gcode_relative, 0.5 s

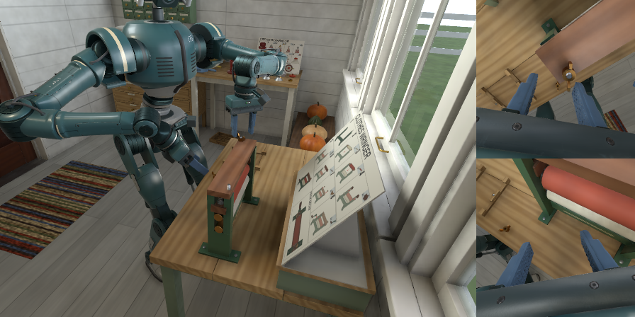R 410 -178 912, 26 59 -76, 92 -40 0, 67. L 438 -7 974, 0 0 -100, -41 -91 0, 50. Base. Camera 936 -658 1360, -53 67 -51, 77 64 4

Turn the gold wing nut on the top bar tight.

T2 G91 G1 X8.6 Y-17.8 Z-9.2
